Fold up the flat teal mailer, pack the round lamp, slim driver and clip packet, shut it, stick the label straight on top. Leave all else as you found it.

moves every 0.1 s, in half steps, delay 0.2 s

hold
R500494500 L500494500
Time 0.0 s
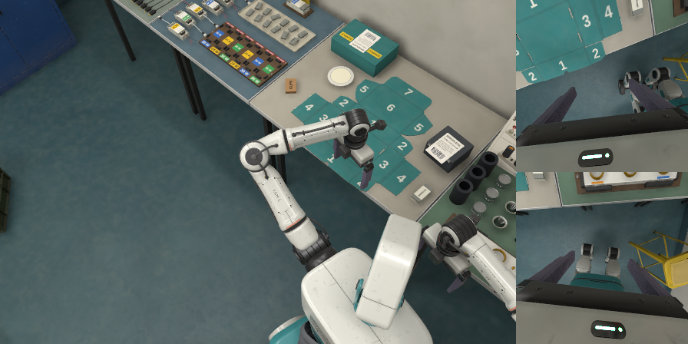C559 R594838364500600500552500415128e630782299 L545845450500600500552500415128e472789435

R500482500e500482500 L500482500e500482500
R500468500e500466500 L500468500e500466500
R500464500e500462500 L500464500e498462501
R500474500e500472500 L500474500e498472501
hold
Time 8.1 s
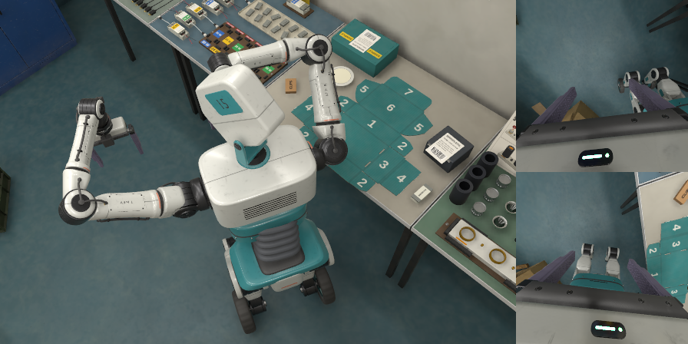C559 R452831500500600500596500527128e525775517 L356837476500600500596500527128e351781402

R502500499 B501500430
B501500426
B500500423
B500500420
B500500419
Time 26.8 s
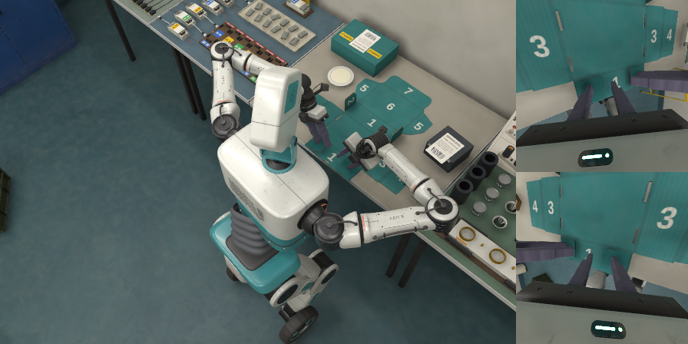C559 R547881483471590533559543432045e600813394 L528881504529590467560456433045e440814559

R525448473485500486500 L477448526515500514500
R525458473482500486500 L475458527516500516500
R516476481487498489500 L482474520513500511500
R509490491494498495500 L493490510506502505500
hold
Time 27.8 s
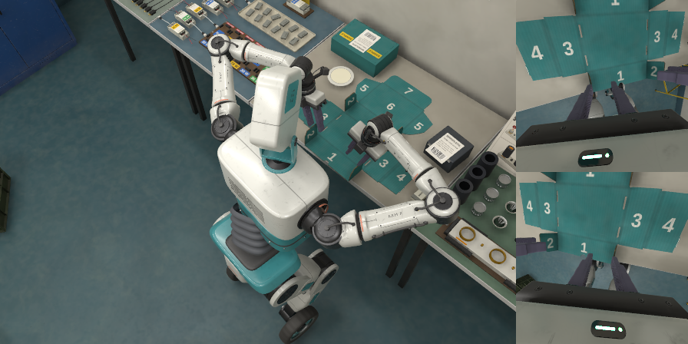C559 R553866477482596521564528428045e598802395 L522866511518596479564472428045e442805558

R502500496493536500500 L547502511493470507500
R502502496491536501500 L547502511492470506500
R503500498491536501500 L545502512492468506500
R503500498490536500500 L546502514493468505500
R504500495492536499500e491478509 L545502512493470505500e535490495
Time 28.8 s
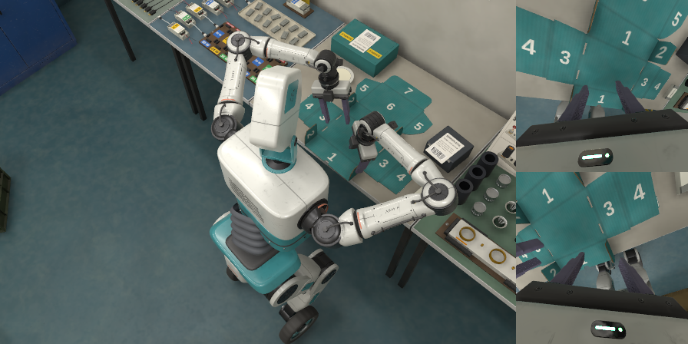C559 R554866475492599514508515401083e595794399 L545867517518596477594476474066e462803556

R502502496491534501500 L543508506493470505500
R502502496491536501500e489482513 L544512503493470505500
R502500496490536500500 L543516502493470505500
R502500496492536499500 L542516500493470505500
R503502498493536500500 L542518497493470507500
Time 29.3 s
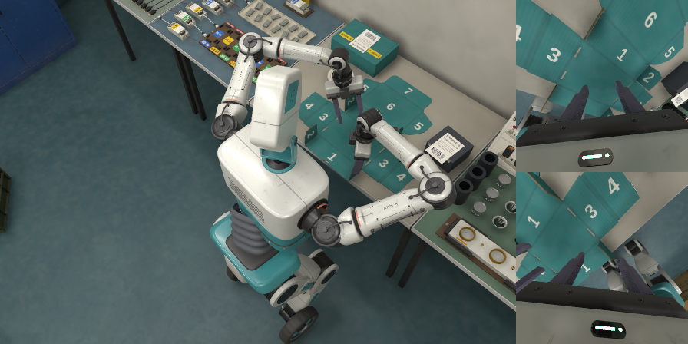C559 R555866473495600508474507404083e593790402 L557869519519595476598481503066e472804553

R503502498491536501500 L544522496493470507500e537500483
R502502496491536501500 L543524494493470505500
R500502497493534500500 L541522495493470505500
R500500497493534500500 L540522494493470505500
R502504499491534501500 L540524494493470505500
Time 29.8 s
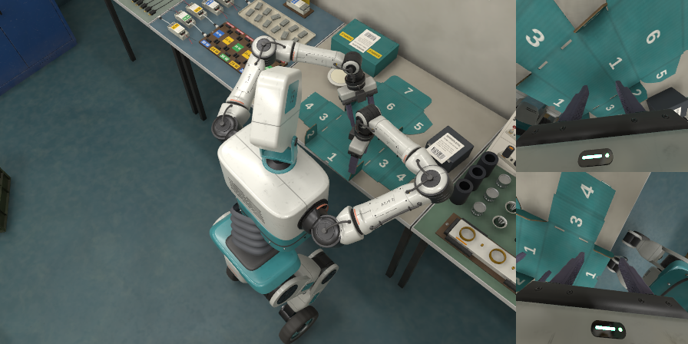C559 R555867473497600502446500416083e591789405 L568874518520595475595487529066e480804550

R502522496493528500500e495496511 L534528496493468507500
R504540495496518501500 L528532498492470506500
R504556495 L515538497493470505500
R500564497500502500500 L504544499493472505500
R500544500 L500540500497482502500
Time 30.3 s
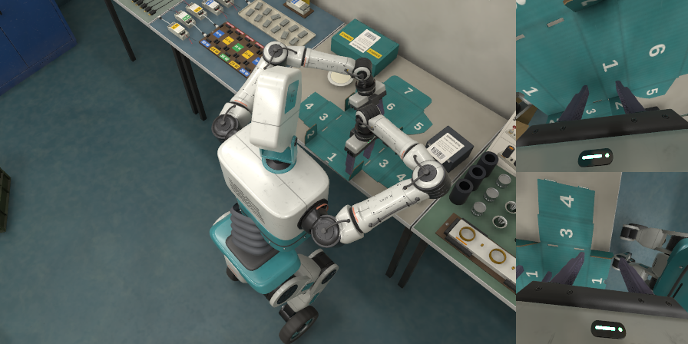C559 R556873472496600496425494434083e591790408 L578883517522594474581497558066e489809546

R501514502 L500536500498494501500
R514500512 L500534500
R526500523
R527492525500500500500
R526482523
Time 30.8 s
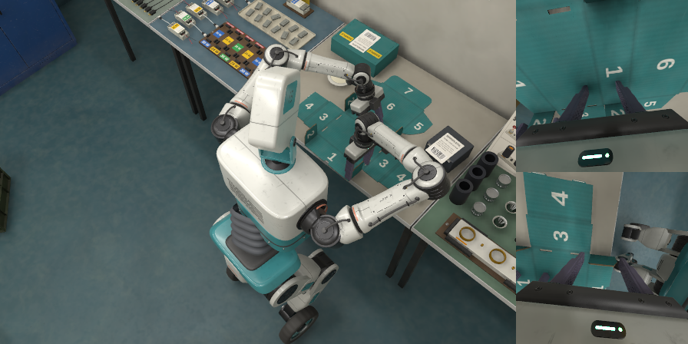C559 R557880473496600497425495434084e592793410 L578887517523594474574500567066e490811546

R531476527503500498500
R536474531504500495500
R543476536505500494500
R546482541e493490507
R550494543505500494500
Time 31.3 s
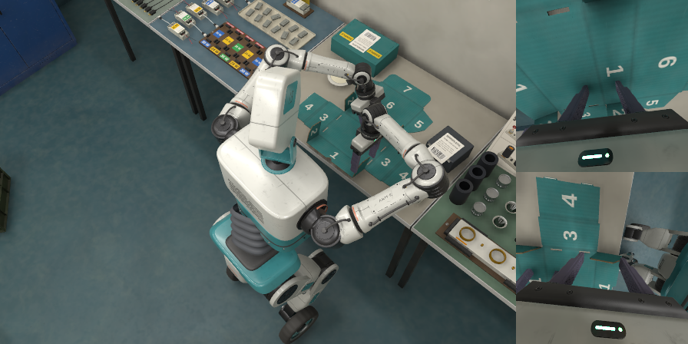C559 R562875477496600496425494434085e591792411 L578887517523594474574500567065e490811546

R550504543507500493500
R549516541
R543528533505500494500 L493528497
R528530519 L483496510
L465462523
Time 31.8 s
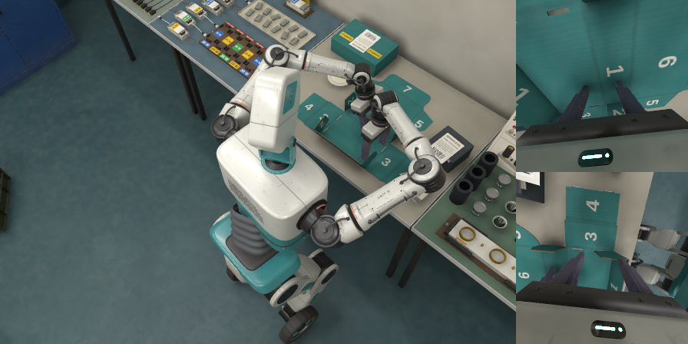C559 R573870487497600498425496434084e589793416 L578887517524594474574500567065e490811546

L448432530
R500524497 L433428520e430456525
L424444500e425458522
L419456479
L421466458
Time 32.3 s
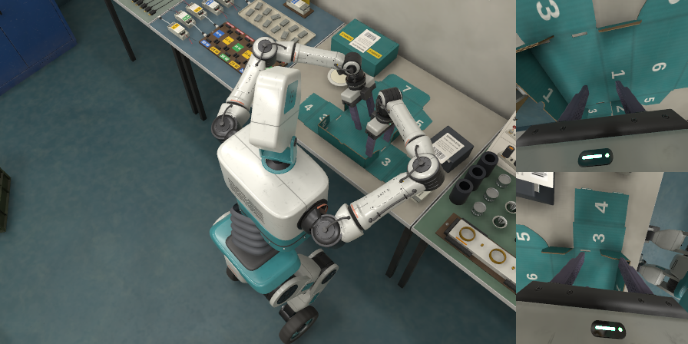C559 R575871489498600498425497434083e589793417 L567876522523594475574500567066e478804551

L427474442
L438484426
L457492418
L488508418e524474485
L514528424e552482480
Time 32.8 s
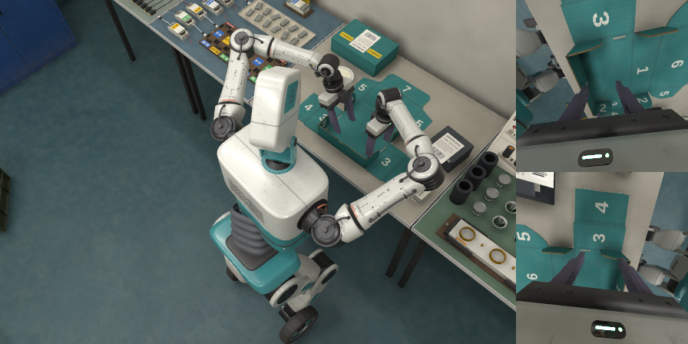C559 R575871489498600498425498434083e589793417 L546867507523594475574499567066e462796554

L524552444
L520566469
L512546489
hold
L501502502
